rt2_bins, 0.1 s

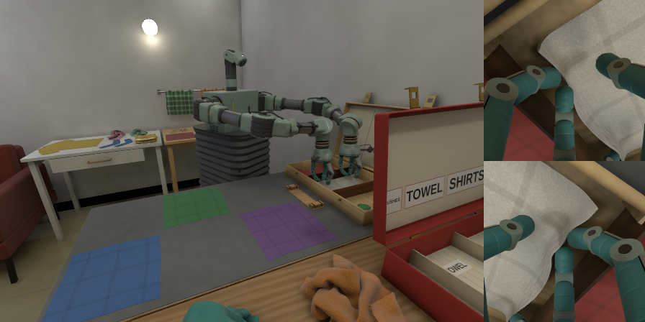R 574 33 42, 12 -5 -99, -90 42 -13, 27, tips 0 -40 147, 11 6 147, -11 6 147. L 642 180 43, 11 -5 -99, 90 -43 12, 26, tips 0 40 147, 10 -6 147, -10 -6 147. Base. Camera 966 -885 484, -66 67 -34, 72 70 -3

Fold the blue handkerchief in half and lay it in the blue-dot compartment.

0 128 128 130 128 128 128 208 128 128 128 128 128 128 128 128 128 128 128 131 128 128 128 209 128 128 128 128 128 128 128 128 128 128 128 128
